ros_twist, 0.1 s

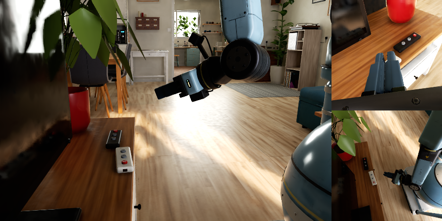R 96 579 216, 58 72 -37, 80 -59 9, 5. Camera -572 636 337, 97 -9 -24, -10 -100 0

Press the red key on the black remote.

twist: {linear: {x: 0.199, y: 0.102, z: -0.062}, angular: {x: -0.16, y: 0.34, z: -0.30}}
gripper: {position: 0.001}
